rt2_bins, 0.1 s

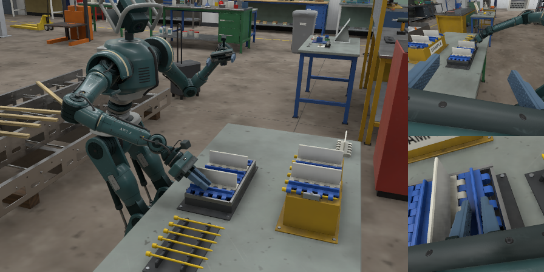R 571 -485 68, 83 0 -56, 0 -100 0, 17. L 374 248 319, 18 -98 -11, -96 -16 -22, 110. Base. Camera 953 -1581 709, -31 87 -37, 94 34 2

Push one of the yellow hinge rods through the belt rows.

0 128 128 133 128 128 128 215 128 128 128 128 128 128 0 128 128 128
